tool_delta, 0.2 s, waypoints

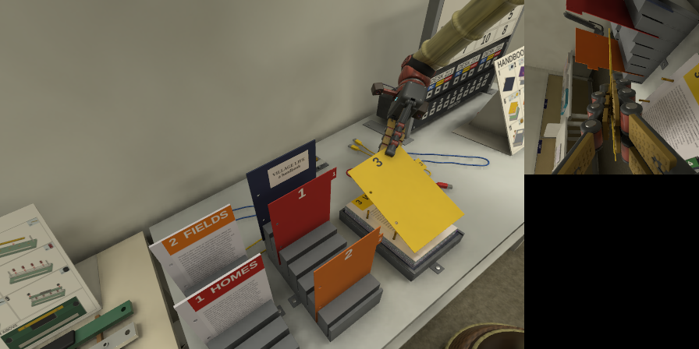R 241 409 506, -49 33 -81, -14 89 44, 0. Base. Camera 630, -10 65 75, 99 15 0

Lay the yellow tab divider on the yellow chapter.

R494526496509499517499 B500500500
